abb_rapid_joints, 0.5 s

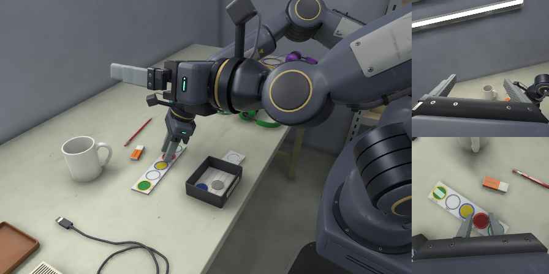R joints -22 76 24 59 132 -43 6, 577 200 771, 25 32 -91, 79 -62 0, 37. L joints 35 -24 0 137 121 36 15, 406 362 1107, 100 6 -7, 4 -96 -29, 110. Torso joints 429. Camera 89 635 1269, 51 -64 -57, -79 -61 -2
T_ROB_R: MoveAbsJ [-22.3,76.1,24.3,59.0,132.1,-42.8,6.5], vmax, fine, tool0;
T_ROB_R: g_MoveTo 36.7;
T_ROB_L: MoveAbsJ [35.4,-23.6,0.0,137.2,121.0,36.3,14.8], vmax, fine, tool0;
T_ROB_L: g_MoveTo 110.0;
Set_torso [429.2];

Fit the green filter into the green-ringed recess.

T_ROB_R: MoveAbsJ [-24.7,75.0,24.5,59.8,131.1,-40.5,9.8], vmax, fine, tool0;
T_ROB_R: g_MoveTo 42.0;
